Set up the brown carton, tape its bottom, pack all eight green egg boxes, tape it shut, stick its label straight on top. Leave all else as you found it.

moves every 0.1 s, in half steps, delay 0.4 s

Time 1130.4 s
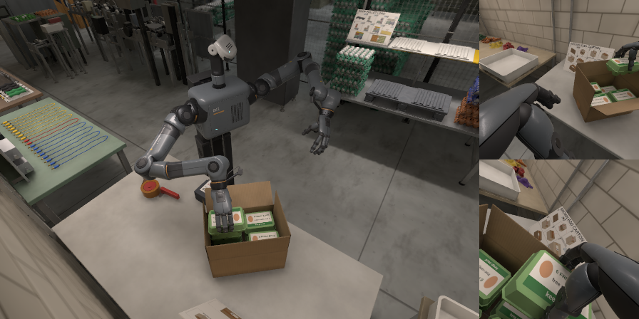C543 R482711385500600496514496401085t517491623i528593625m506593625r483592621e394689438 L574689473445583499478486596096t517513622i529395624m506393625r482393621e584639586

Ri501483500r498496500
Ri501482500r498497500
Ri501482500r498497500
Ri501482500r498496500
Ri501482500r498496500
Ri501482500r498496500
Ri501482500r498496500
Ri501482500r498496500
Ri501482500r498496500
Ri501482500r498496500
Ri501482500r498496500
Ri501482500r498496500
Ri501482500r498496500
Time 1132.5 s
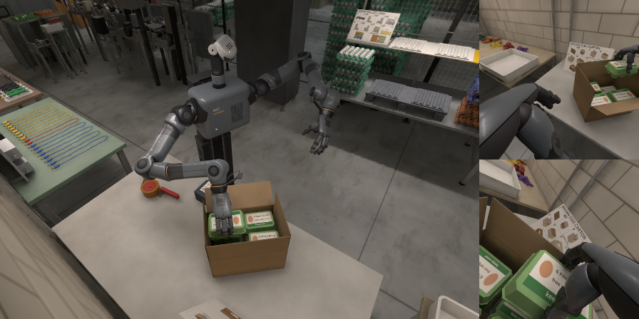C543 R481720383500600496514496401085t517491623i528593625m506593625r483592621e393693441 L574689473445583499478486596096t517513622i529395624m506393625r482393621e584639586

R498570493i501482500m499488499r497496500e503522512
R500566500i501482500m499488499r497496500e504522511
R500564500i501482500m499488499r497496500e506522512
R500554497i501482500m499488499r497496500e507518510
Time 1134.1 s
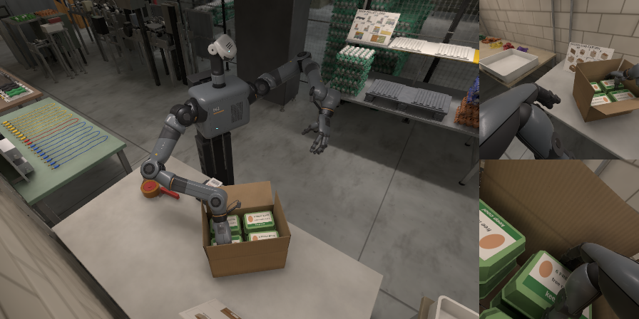C543 R479757380501600495514495401088t517490623i528595625m506594626r483593621e394703447 L574688474445583499478486596096t517513622i529395624m506393625r482393621e584639586

hold
Rt500498499
Rm500503499
Rt500499499m500504499
Rt500497499i500498500m500503498r500505500
R500494493t500500501i500496501m500500499r500500501
R500480493t500504502i500494501m500499499r501494500
R500454493t500507502i500493501m500498500
R500432497t500505501i500496501r500496500
R498412506t500499500i500502500m500502500r500503500
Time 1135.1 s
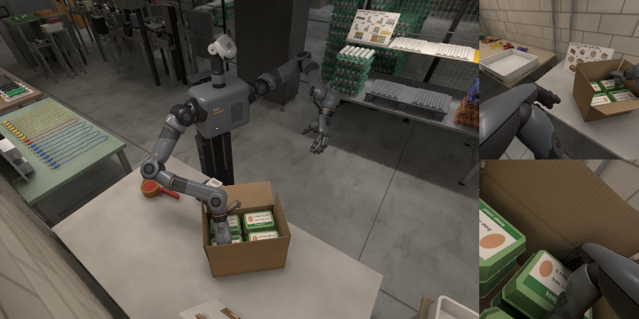C543 R479757380501600495514494401089t517489622i528596624m506595625r483596621e394703447 L574688474445583499478486596096t517513622i529395624m506393625r482393621e584639586

R500402517t500500501i500499499m500497500r500500501
R512404534508500499500t500496499i501506499m500504500r499507500e497468480
R527414548517500498500t500489496i501513499m500514500r499513500
R533418555520500497500t500484493i502518496m500520497r499516497
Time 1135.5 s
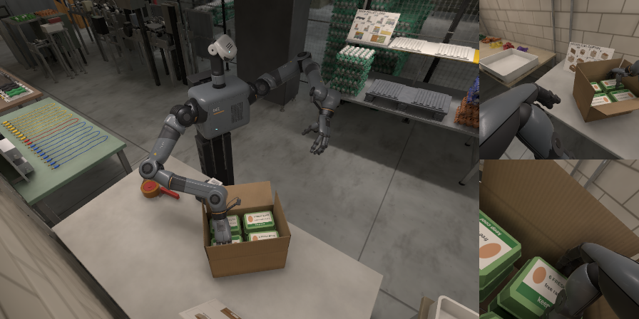C543 R479749379501600495514495401079t517495624i527589626m506591625r484590621e393701446 L574688473445583499477486596096t517513622i529395624m506393625r482393621e584639586

R533422555520500497500t500481491i502519492m500519494r499514496
R521448539514498498500t500484489i501510494m500515492r499512494
R508480516t500493495i501511493m500510494r499510495
Rt500498499i501506496r499508496
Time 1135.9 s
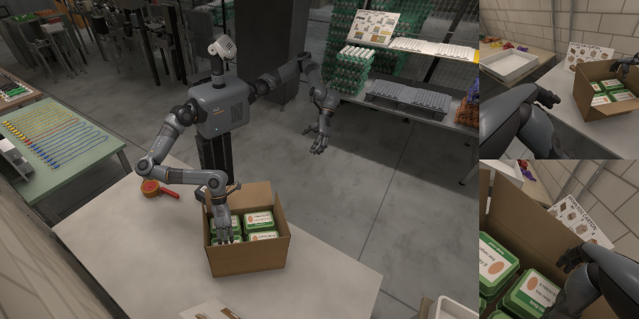C543 R482729386502600501514501401090t517490623i528597625m506596626r483598622e392695442 L574688473445583499478486596096t517513622i529395624m506393625r482393621e584639586

hold
Rt500502502
Rt500503502
hold
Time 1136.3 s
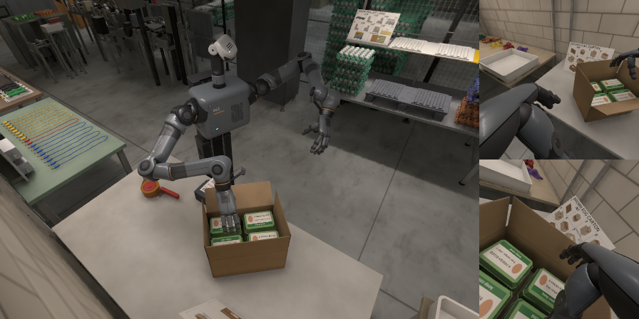C543 R486719394504599510515509402096t517469612i530615618m506617618r481615616e396694439 L574689473445583499478486596096t517513622i529395624m506393625r482393621e584639586

hold
hold
hold
hold
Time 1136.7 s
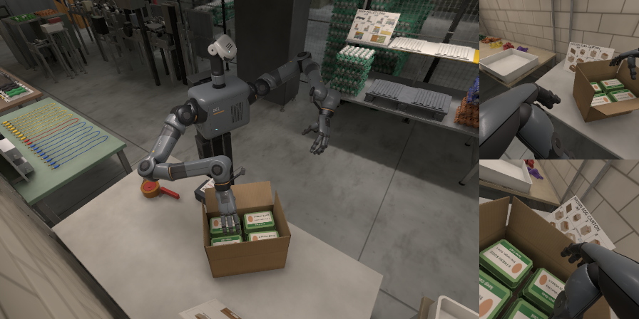C543 R486719394504599510515510402096t517472615i530618616m506619617r481619614e396694439 L574689473445583499478486596096t517513622i529395624m506393625r482393621e584639586

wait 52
Lt500502499i500496498m500499499
Lt500509496i501488494m500493496r500496498
Lt500517491i502480488m500487492r499492495
Lt500520488i503477484m500480486r498483489
Lt500516488i502484487m500486489r498483488
Li501491491m500491492
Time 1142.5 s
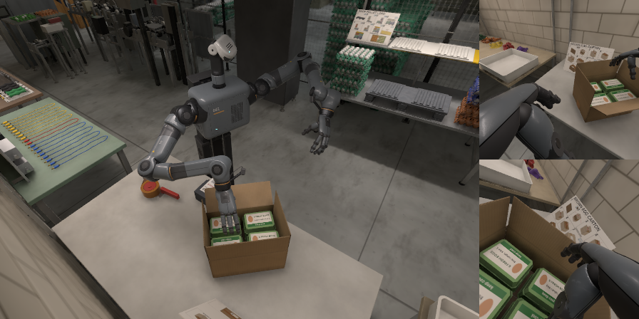C543 R486719394504599510515510402096t517474616i530618616m506619617r481619614e396694439 L574689473445583499478486596096t517514621i529395624m506392624r482393621e584639586

Li500496495m500494495r499493494
Lm500496497r499495495
hold
Rt500501500i500499501
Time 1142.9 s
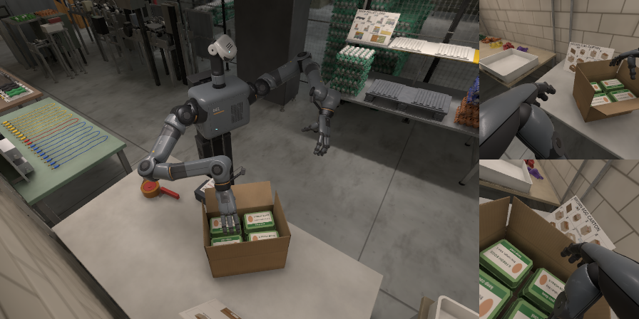C543 R486719394504599510515510402096t517474616i530618616m506619617r481619614e396694439 L574689473445583499478486596096t517532611i531373610m506373611r480376610e584639586

Rt500504502i499496504m500497502r500499501
Rt500509504i499492506m500493505r501495503
Rt500511505i499489506m500490506r501491505
Rt500509504i499491504m500490506r501492505
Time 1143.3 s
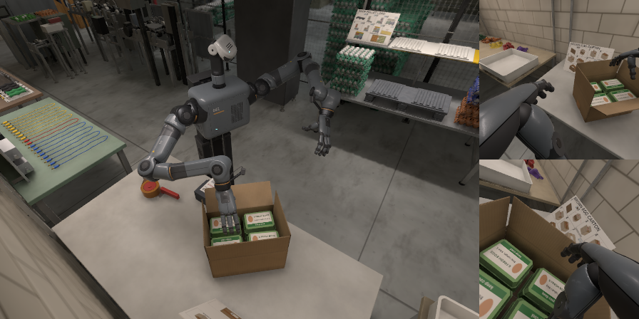C543 R486719394504599510515510402096t517474616i530618616m506619617r481619614e396694439 L574689473445583499478486596096t516536607i532370606m506369607r480370604e584639586

Rr501492504
hold
hold
R496488499501498498500t499502501i499494502m500498500r500497501 L498496499497508498500
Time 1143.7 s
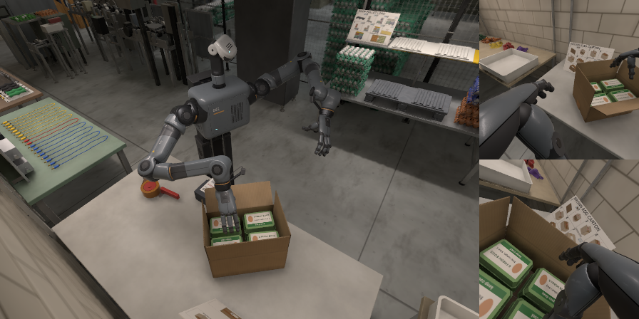C543 R486719394504599510515510402096t517483620i529609622m506612622r481613618e396694439 L574689473445583499478486596096t516536607i532370606m506369607r480369604e584639586

R492476497501496496500t499507502i499488502m500493500r501492500 L496492495492516497500
R491470496501494496500t499512502i498484501m500489500r501487500 L490488487490524497500
R486468495502492494500t500514501m500488500r501488500 L483488480486530495500
R479464491502492494500i499490500m500488500r501488500 L477492470486532492500
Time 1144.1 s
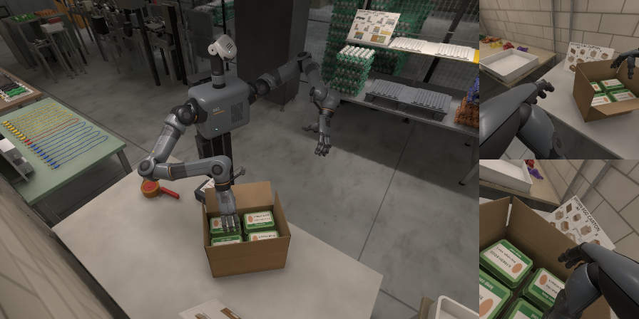C543 R486718394504599511515510402096t518487622i529607623m506607625r482607621e396694439 L574688473445583500478486597096t516536607i532370606m506369607r480369604e584639586

R474458488500494493500i499489500m500488500r501488500 L471498463488534493500
R470456487500494493500i499488500m500488500r501488500 L464504455486534495500
R465460486500494493500t500502498i499489500m500488500r501488500e472478511 L459508449486532495500
R462464484499494494500t500508500i499488500m500488500r501488500 L455512443488532493500
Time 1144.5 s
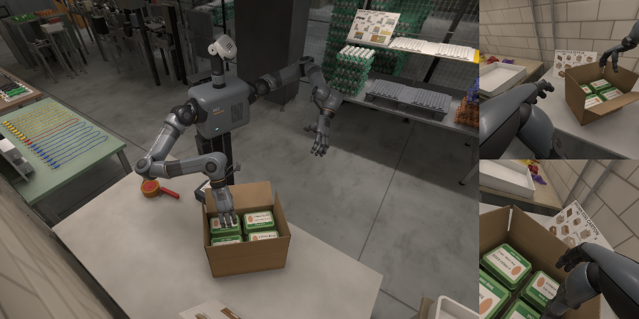C543 R484712393507599512520510403077t517499624i527590625m506595625r483594621e394692439 L572686470448586503497495600096t516536606i532370606m506369607r480369604e587644583

R459468481499494494500t500512500i499488500m500488500r501488500 L452514438486532492500
R456474479499494494500t500512500i499487500m500488500r501488500 L447518435485532494500
R453480479499496494500t500511500i499494500m500487500r501488500 L446522432485532494500
R450490480499496494500t500511500i499494500m500494500r500495500 L445526431485532494500e492532408
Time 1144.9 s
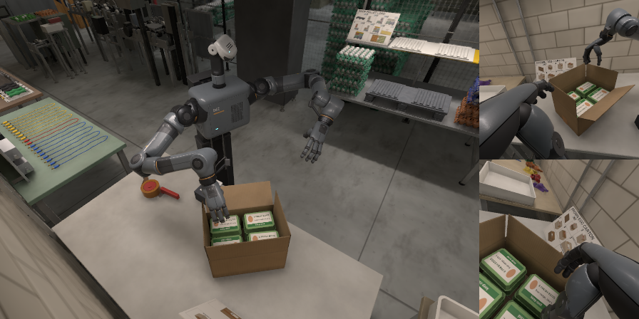C543 R477703390512598513525509404056t517505624i526576625m506580625r485578621e388688441 L564687460454588506522505597096t517536606i532370606m506369607r480369604e593656571

R451498478498496493500t500511500m500494500r500495500 L443530429485532494500
R451508478496498495500t500512500 L442532431485532494500
R453516479498498496500t500503499i500497499m500497499 L444534432485532494500
R456524482498498496500t501511497i499493497m500496498 L448536433485532494500
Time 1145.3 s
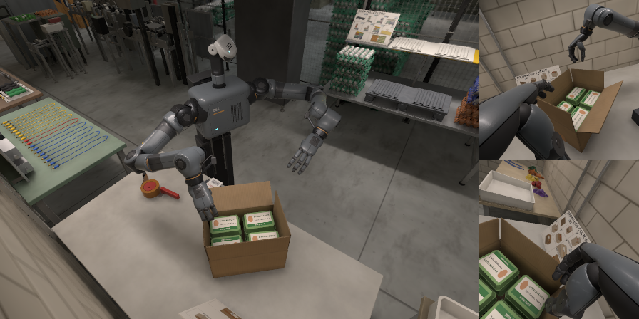C543 R468697385516598512529507405028t517518624i525563625m506564625r486564621e382686445 L553691445460591508546513588096t517536606i532370606m506369607r480369604e594667551

R460532483497498498500t500504500i500501500m500500499 L448538436485532494500
R466538485495500496500t500506499i500499500m500499500 L450540440485532494500
R470542487t500509498i500497499m500498500 L455542443485532494500
R471546488497500498500t499499501i500502501m500501501 L457544450485532494500
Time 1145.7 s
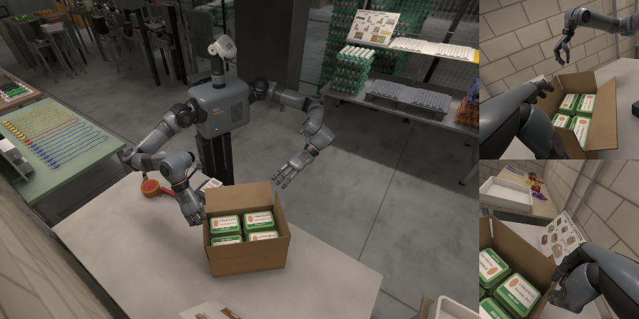C543 R457700380520597511532504405014t517529623i525559625m506560624r486560621e377689451 L541698430467594507567519572096t517536606i532370606m506369607r480369604e590674531

R476546489495500496500i500504501 L461544455485532494500e447500437
R483550492495502496500 L469546464486532492500
R490552493496502499500 L476546472486532492500
R494554495496502499500 L482548481485532494500
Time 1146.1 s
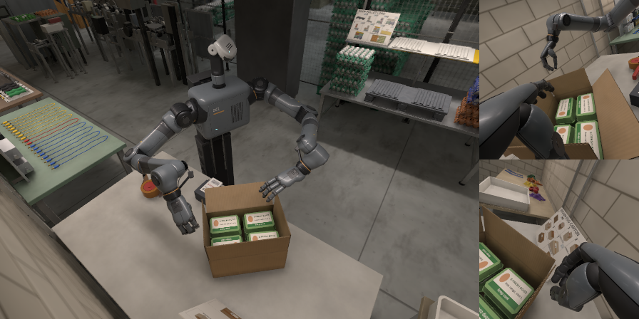C543 R450708377522597509532501405002t517538622i524555623m506558624r486560621e374694458 L531708416472596504584522550096t517536606i532370606m506369607r480369604e579678513

R500550497496502499500 L485544486485530494500
R528528503 L476524492490518497500
R555502507498502499500 L462504494496506502500
R567490508 L456496495
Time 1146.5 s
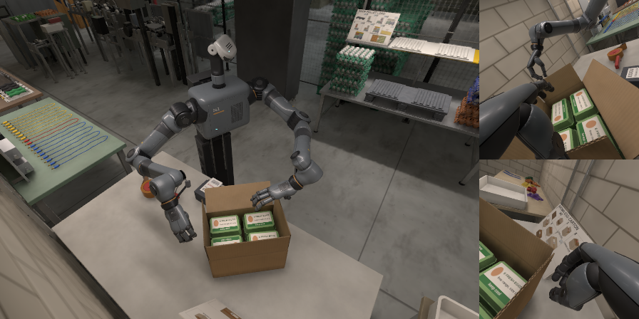C543 R447719375524597505531497405010t516533624i525560625m506560625r486560621e373698463 L525718409478598501594521526096t517536606i532370606m506369607r480369604e568678500

R570494510500500497500 L454494495499500504500
R573510510 L440498492499500512500
R576530510501500496500 L429508491498500516500e476514492
R568548509501500496500 L429528491e470514490
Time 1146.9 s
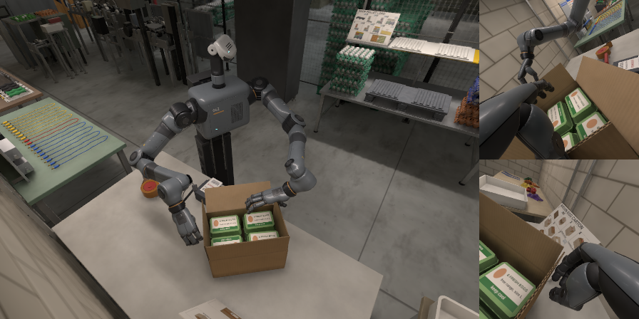C543 R454724375525597503530496405010t516533624i525560625m506560625r486560621e376702463 L519722406479598497597521513096t517537606i532370606m506369607r480369604e561679495

R554558508501498496500 L438548493500500497500
R534558505501498496500i500503501 L448566496502500487500
R518552503 L458574496503498480500t501500500
R509546502500500497500i500504501 L472578497502498474500
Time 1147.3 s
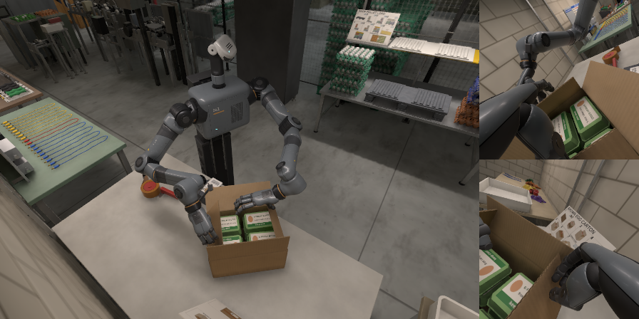C543 R469728377527596504530496405009t516533624i525558624m506560625r486560621e383705458 L506723405471596496595529513096t517537606i532370606m506369607r480369604e557681494

R504540501 L485578496503500472500
R503530500i500500499 L494568498504500475500
R503518500i500499500 L500554500503498480500t502500500
R506476502502502504500 L503532500501498488500
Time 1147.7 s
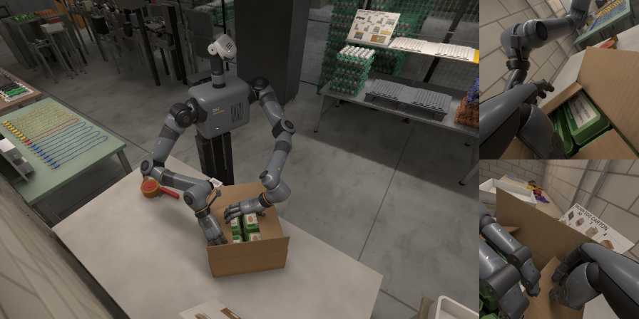C543 R476738379529596504530495405010t517534624i525560625m506560625r486560621e388710459 L496736404482598498597518513096t516537606i532370606m506369607r480369604e548684490

R515428504500504507500i500499500
R529404502498502509500 Lm500501501
R540406503500502510500e528470443
R550410500501502508500e539468439
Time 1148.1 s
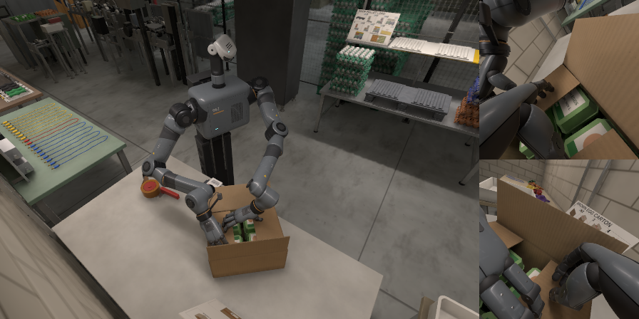C543 R477742379529596504530495405011t517533624i525561625m506560625r486560621e389712460 L495749403500600500599500513096t516537606i532370606m506368607r480369604e539684487

R554412495500502507500 Lm500502502
R559416492501500508500
R562420482501500508500
R559428462503502510500
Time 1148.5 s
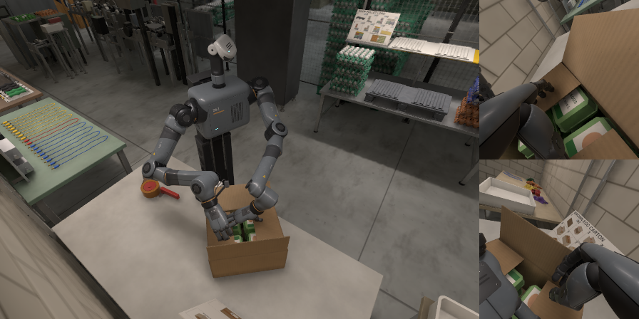C543 R484722379523597502528496404010t517533624i525560625m506560625r486560621e393708452 L495749403500600500599500513096t517537606i532370606m506368606r480369604e539684487

R551442446504502511500 Lm500503502
R527474425504500511500
R499508412504498511500
R475536413503498510500 Lt502501500
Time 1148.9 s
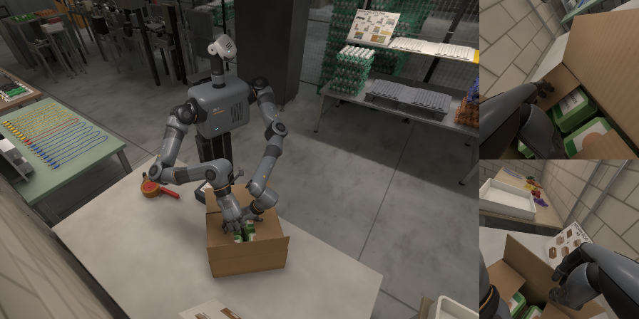C543 R496705377517599503528498404010t517533624i525560625m506560625r486560621e407700438 L495749403500600500599500513096t517537606i532370606m506368607r480369604e539684487

R461554423501498508500
R454566432504498508500 Lm500504502
R452574444505498506500
R456584462504496508500
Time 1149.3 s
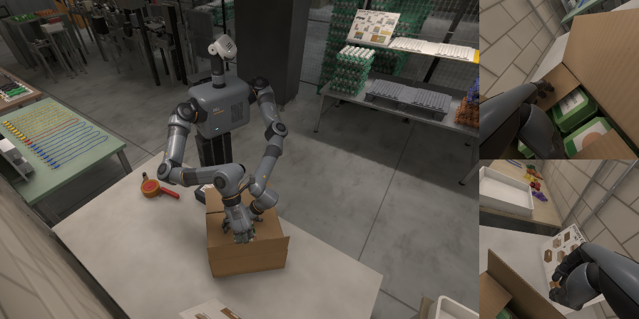C543 R500701360508599507528504404010t517533624i525560625m506560625r486560621e421690429 L495749403500600500599500513096t517537606i532370606m506368607r480369604e539684487

R460584483504496508500
R473550512501498506500
R487512538496498502500
R493492550496500499500e452514517 Lt501501498
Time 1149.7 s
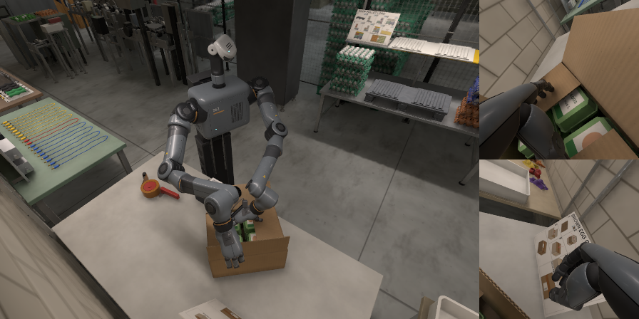C543 R490715347502599511529510405010t517533624i525560625m506560625r486560621e422688429 L495749403500600500599500513096t517537607i532370606m506368607r480369604e539684487

R494490548496500499500
R497494530
Lm500504503
hold
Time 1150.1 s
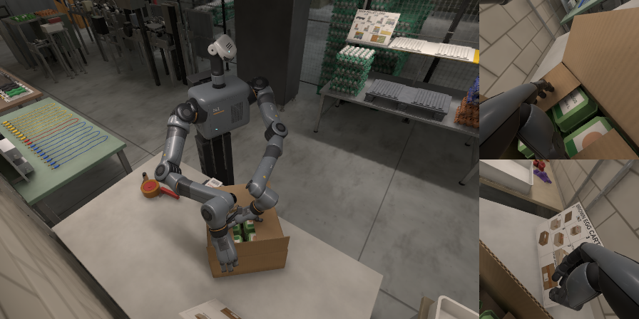C543 R485723351498599510531510405010t517533624i525560625m506560625r486560621e417693431 L495749403500600500599500513096t518537607i532370606m506369607r480369604e539684487

Rt501499500
Lt500501499
hold
Lm500503502
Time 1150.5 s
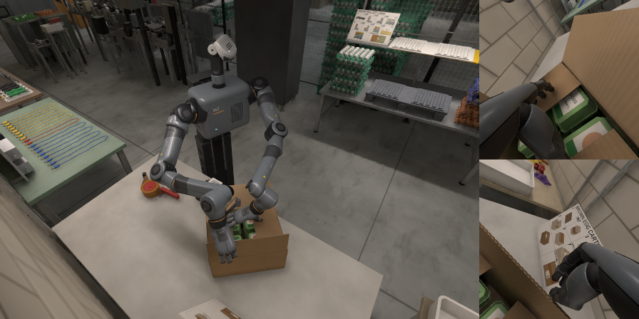C543 R485722356499600508531508405010t516534624i525560625m506560625r486560621e411694433 L495749403500600500599500513096t517537606i532370606m506369608r480369604e539684487

R503502500
Rt500498500 Lm500503501
hold
R501500498 L504506501500500500500
hold
R500502517 L504504501
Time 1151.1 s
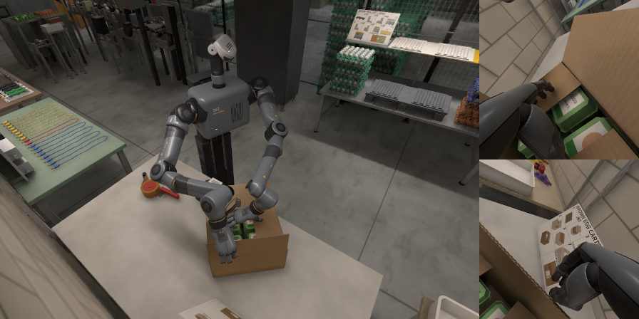C543 R485722356499600509531509405009t517534624i525560625m506560625r486560621e412694433 L495749403500600500599500513096t517537606i532370606m506369608r480369604e539684487

R494504548496500499500
R490512566
R492522564496500499500 Lm500502502
R493530555496500499500t500495501 L513498502
R495538549497500500500 L529488505
R498536536499500502500t499492502 L541480506t499501499e538492509
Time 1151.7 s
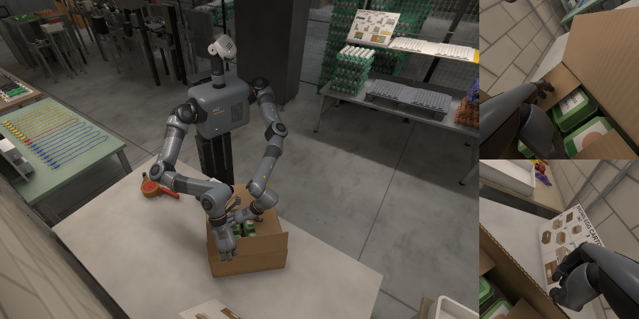C543 R484722360499600507531507405009t517534623i525560625m506560625r486560621e408696435 L495749403500600500599500513096t517537606i532370606m506369607r480369604e539684487

R501522518t499491502 L546478505e540488510
R501512506500500500500t499489503 L546468509500498503500t499500500m500502501
Rt499489503 L542452524499498504500m500501500
Rt499489503 L533442543496500505500m500499499
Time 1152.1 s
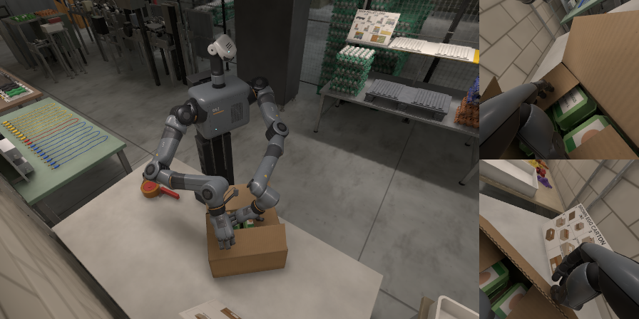C543 R482727372500600504531504405005t518538622i525560625m506560625r486560621e401701441 L497748404500600500599500513096t517537606i532370606m506369608r480369604e541684488

Rt499490502 L521444556496500505500m500498499
Rt499489502 L508450566499498504500m500498499
L499454574499498504500e569500558
L496456582496496505500e567500564
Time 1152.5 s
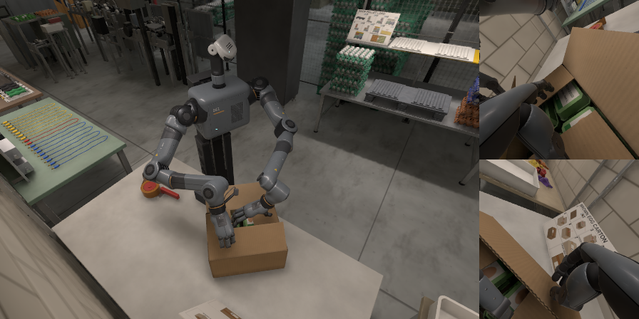C543 R482730374500600503531503405008t517536623i525560625m506560625r486560621e399702443 L506741407499600499599502514096t517537606i532370606m506371609r480369604e553683492

Rt499489502 L492458590495496504500e564498568
Rt499489502 L490464596495496504500
Rt499488502 L489470600495496504500
L491478604495494504500
